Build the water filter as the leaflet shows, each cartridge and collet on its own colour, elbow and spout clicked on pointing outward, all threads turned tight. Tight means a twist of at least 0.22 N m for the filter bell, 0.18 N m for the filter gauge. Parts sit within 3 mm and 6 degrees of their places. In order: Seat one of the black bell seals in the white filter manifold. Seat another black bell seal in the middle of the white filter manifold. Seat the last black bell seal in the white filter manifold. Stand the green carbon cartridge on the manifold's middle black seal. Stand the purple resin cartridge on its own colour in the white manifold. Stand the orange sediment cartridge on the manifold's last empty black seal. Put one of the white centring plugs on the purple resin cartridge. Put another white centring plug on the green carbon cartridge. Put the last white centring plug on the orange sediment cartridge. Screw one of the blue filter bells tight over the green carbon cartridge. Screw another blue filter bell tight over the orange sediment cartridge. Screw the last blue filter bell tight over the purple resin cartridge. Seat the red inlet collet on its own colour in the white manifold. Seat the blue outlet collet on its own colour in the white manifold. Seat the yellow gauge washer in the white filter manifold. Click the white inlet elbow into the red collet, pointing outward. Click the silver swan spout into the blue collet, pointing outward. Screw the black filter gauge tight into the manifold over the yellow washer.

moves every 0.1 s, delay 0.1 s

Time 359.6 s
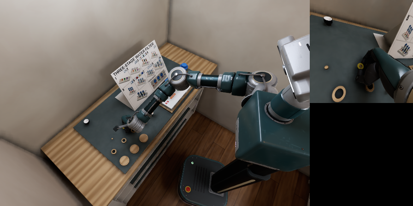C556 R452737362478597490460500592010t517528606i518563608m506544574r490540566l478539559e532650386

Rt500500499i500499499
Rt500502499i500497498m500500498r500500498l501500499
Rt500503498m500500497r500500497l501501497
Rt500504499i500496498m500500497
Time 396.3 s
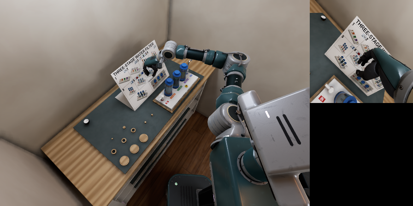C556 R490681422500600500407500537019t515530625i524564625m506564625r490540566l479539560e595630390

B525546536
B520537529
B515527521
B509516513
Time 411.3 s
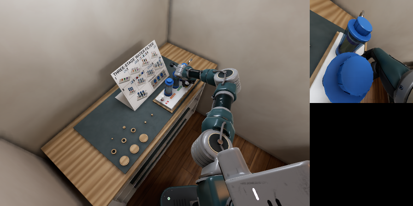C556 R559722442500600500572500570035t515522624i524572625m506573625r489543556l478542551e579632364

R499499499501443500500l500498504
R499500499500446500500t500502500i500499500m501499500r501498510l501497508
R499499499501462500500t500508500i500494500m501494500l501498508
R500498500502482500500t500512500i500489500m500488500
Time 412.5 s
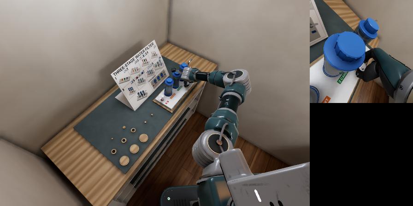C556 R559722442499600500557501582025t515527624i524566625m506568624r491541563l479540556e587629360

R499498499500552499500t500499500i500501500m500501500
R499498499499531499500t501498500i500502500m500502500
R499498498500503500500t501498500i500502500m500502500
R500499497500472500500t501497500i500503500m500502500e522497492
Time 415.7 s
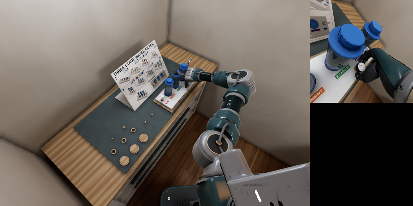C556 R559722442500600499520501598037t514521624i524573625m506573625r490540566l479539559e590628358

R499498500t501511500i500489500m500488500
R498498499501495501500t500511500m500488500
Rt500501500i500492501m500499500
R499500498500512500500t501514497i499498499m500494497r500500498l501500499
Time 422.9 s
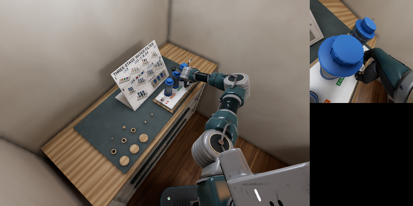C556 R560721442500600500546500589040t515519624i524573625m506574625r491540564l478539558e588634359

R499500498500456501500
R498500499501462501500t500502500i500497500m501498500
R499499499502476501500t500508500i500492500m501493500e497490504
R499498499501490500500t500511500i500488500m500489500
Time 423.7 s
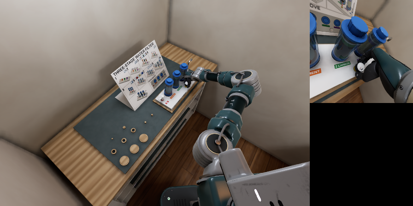C556 R560721442500600500488500599028t515523625i524567626m507566625r491540566l478539559e593626356

R499499498500538500500t504530489i498485495m499488495l501500497
R499499499500544500500t504530489i497483494m499486495r500500497
R499499500500548499500i497482494r500500497l500500498
R499499500500551499500t505529490l500500498
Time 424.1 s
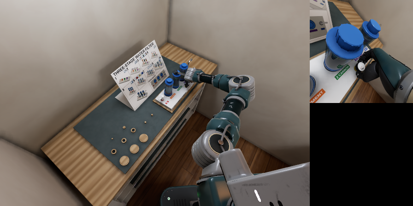C556 R559722442499600500540500591025t514526624i524566625m506566624r490540562l479539556e592633356

R500499499499551499500t503519495i499490498m500492498r500500499e460518519
R500499499499551500500t501504500i500499500m500499500r500500501l500500501
R499499499499544500500t501500500i500502500m500501500
R499498499500526500500t501500500i500503500m500502500
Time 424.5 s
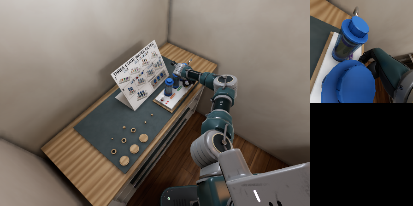C556 R559722442500600500592500539028t513523625i525567625m506567625r491540562l479539556e575641364

Rt501499500i500503500m500503500r500500501
R500499498500501500500t501498499i500503500m500502499
R500499498t501497499i500504500m500504499
Rt501497499m500502500
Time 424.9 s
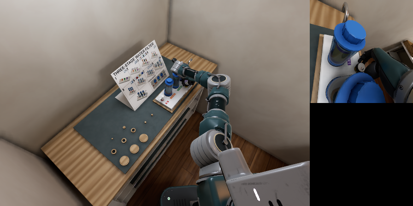C556 R559722442500600500595500531033t514522624i525570625m506569624r491540563l479540556e573641365

R500499498500499500500t500498500i500503500
R500500498500484500500t500500501m500501501r500500502l500500502
R500500498500466500500t501500501i499501500m500502501
R501499498500453500500
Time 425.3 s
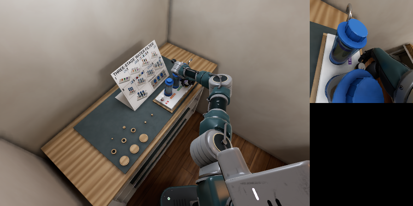C556 R559722442500600500590500543038t514520624i525573625m506572625r491540564l479539557e574640364

R500499498501450500500r500500502l500500502
R499499499501449500500
R498499499501449500500
R499499499501452501500
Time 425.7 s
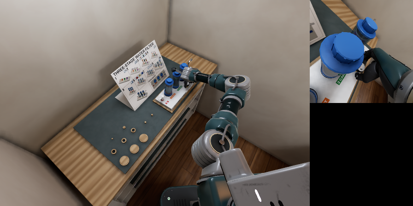C556 R560722442501600499535500594039t515520624i524573625m506573625r491540566l478539559e592634356

R499500498500457501500
R499500499501464501500t500505500i500496500m500496500e500484502
R499499500501479500500t500510500i500490500m500490500
Rt500512500i500488500m500488500
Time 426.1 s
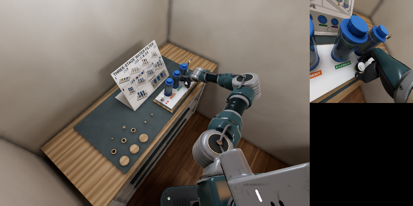C556 R559722442500600500489500599035t515522625i524572625m506571625r491540566l478539560e594629355

R498498498500499500500t500501500i500493500m501494500
R499499498500504501500t501511497i499497498m500499498r499501499l501500499
R499500497500517500500t502523492i498492496m500494495r500500497l501500497e499513500
R499499497500530500500t503533488i498487495m499489494
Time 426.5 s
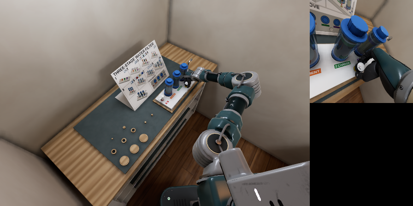C556 R560722442500600499490501599028t515524625i524567626m506566625r490540565l479539559e594628355

R499498498500540500500t504530489r500500497
R499498499500545500500t505530489i498483495m500486495r500500497l500500498
R499498500500549499500m500486495l500500498e474522513
R499498500500551499500r500500497l500500498
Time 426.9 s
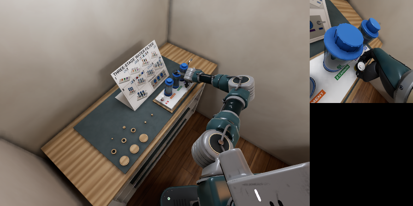C556 R560722441499600500543501590025t514526624i524567625m506566625r490540562l479540556e592634356

R499498500500552499500t502516496i499492498m499494498r500500499
R499498500500552499500t500501500i500501500m500501500r500500501l500500501
R499497500499541500500t501500500i500502500m500502500
R499497499499522500500t502500500i500503500m500502500
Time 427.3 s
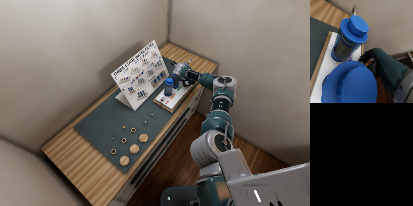C556 R559722441500600500591500542028t512524624i524568625m506567625r491540561l479540555e578641363

R500498499500496500500t502500499i500503500m500502499
R501499498501472499500t501498499i500503500m500502499
R501499498501457499500t501495500i500504500m500505500r500500502l500500502
R501499497500450500500
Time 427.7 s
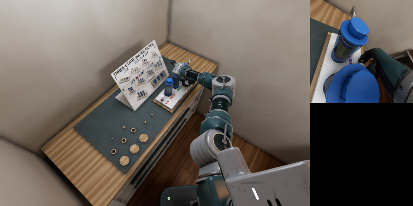C556 R559722442500600500585500553033t514522624i524571625m506570624r491540562l479540556e577641363

R500499498500449500500t501497500
R500500499500449500500t501500500r500500502l500500502
R499500499501451500500
R499500498501455501500
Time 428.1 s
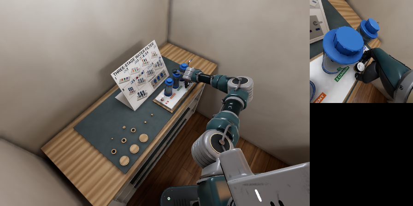C556 R560722442501600499532500595039t515519624i524574625m506574625r491540564l478539558e591635356

R498500498501460501500t500502500i499498500m500498500r499501501e504483499
R499499499501474501500t500508500i499493500m500493500
R499498500501489500500t500512500i500489500m500489500
Rt500511500i500489500m500489500r500500501
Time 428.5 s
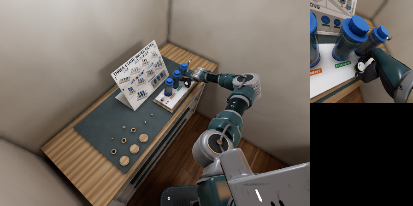C556 R559722442500600500487500599031t515523624i523570625m506570625r490540565l478540559e595629355

R499499498500501500500t500503499i500499499m500500499
R499500498499513500500t501516495i498495497m500496497r500500498l501500498e499511499
R499500498499528500500t502527491i498489496m500491495r500500497
R499499499500539500500t502521494i498490498m500492497l501500497
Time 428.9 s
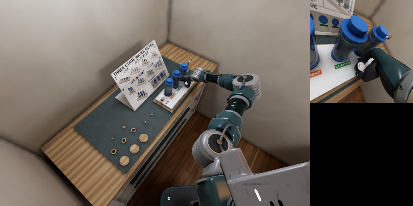C556 R559722441500600499497501600027t515525624i524568625m506567625r490540565l479540558e595630354

R499499499501545499500t503521494i499489498m500491497r500500497
R499499499500549499500t504524492i498488497m500490496r500500497l501500498e474522514
R500499500500551499500t504527491i498487496m500489496l500500498
R500499500499551500500t503517496i499492498m500493498r500500499l500500499
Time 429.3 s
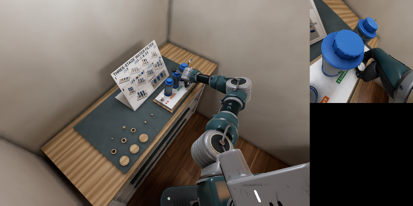C556 R559722441500600500556500583026t514526624i524567625m506567625r490540562l479540556e590637357

R500499500499551500500t500503500i500499500m500499500r500500501l500500501
R500498499499544500500t500499500i500502500m500501500
R500498499500526499500i500503500m500502500
Rt502499500i500503500m500503500
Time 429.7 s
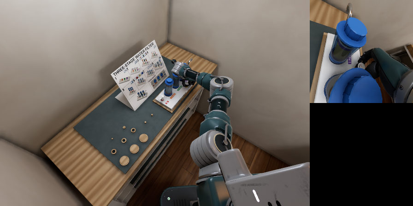C556 R559722442499600500594500534030t513523625i524568625m506568625r490540562l479540556e575643363

Rt501499500i500503501m500503500
Rt501497499i500504500m500503500
Rt501497499m500502500
hold
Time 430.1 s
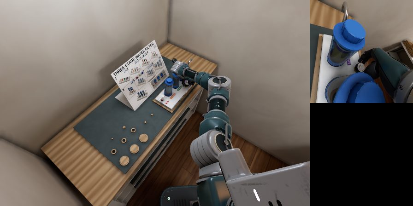C556 R560722442500600500595500531036t514521624i524572626m506571625r490540562l479540556e573643364

R499499498500499500500t501499500m500501500r500500501
R499500498500485500500t500501500m500501500r500500502l500500502
R500500498500466500500m500501500
R501500498500453500500t500501500m500501500r500500502
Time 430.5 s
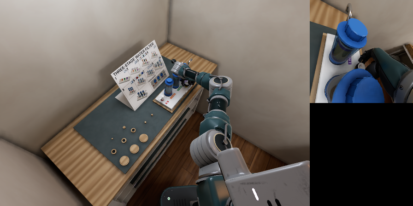C556 R559722442500600500590500543038t514520624i524574625m506572625r490540564l479540557e575643364

R500498498501449500500r500500502l500500501
R499499498501449501500l500500501
R499499499501449501500
R499500499500452500500
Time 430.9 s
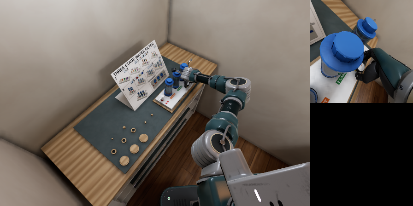C556 R560722441500600500543500590038t514520624i524574625m506573625r490540566l478540559e590637357

R498500499500456500500l501499501
R499499499501465501500t501504500i500496500m500496500e499480504
R499498499501480501500t501509500i500490500m500491500
R499498499t500511500i500489500m500489500
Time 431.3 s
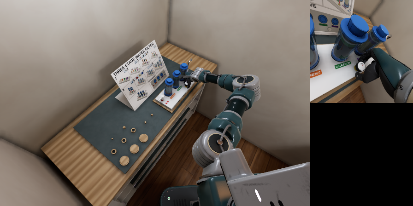C556 R560722442500600500487500599031t515523624i524570625m506570625r490540566l479539560e595629355

Rt500504500i500491500
R499500498500505500500t501508498i499497498m500499498r500501499l500500499
R499501497500519500500t503520494i498493497m499494496r500500497l500500498e499514499
R499500497500532500500t504531489i497488495m499489494l501500497
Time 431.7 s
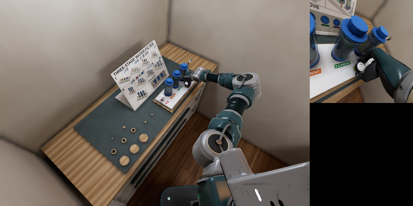C556 R560722442500600500491500600028t514524624i525567626m507567625r490540565l479539559e595629355

R499499498500542500500t504528490i498486496r500500497
R499499500500547500500t504529490i498483495m500486495r500500497l501501497e479521512
R499499500500550499500r500500497
R499499500500551499500t504526491i498485496m500488496l500500498e463521519
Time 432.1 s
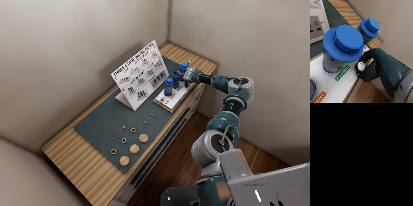C556 R560722441499600500547500589025t514526624i524567625m506566624r490540562l479539556e592636356

R499499500499551499500t502513497i499494499m499495498r500501500l500499500
R499499500499551500500t501500500i500501500m499501500r500500502l500500501
R499499499499537500500t501500500i500502500m500502500l500500502
R499499499500518500500t502500500i500503500m500502500
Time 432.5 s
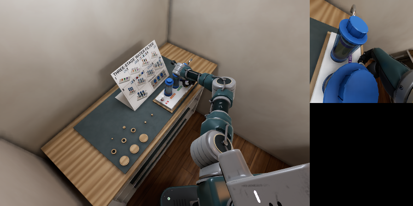C556 R559722441499600500592500539028t512524624i525567625m506567625r491540562l479539556e578642363

R500499498500491499500t502499500i500503500m500502500
R501499498500468499500t501497500i500505500m500503500
R501499498500454500500i500503500m500504500
R501499498501450501500t500497499m500502500
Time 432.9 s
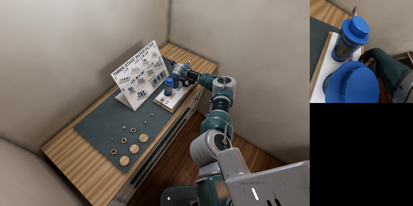C556 R559722442500600500578500563035t514522624i525573625m506571625r491540563l479539557e582640361

R500499498501449501500t500499500m500501500r500500501l500500501
R499499499501449500500t501499500i499501500m500501500r500500502l500500502
R498499499501452500500
R498500499500455500500r500500502l500500502
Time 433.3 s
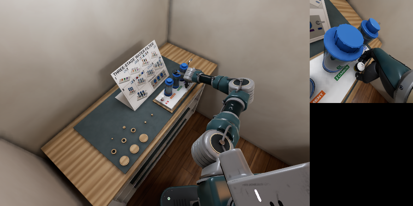C556 R560722441500600500528500596037t514520624i524573625m506572625r491540564l479539558e593636355

R499500498501463501500t500504500i500496500m500497500e499478505
R500499500501478501500t500509500i500490500m500491500
Rt500511500i500488500m500489500
R499499499500499500500t500510500m500489500
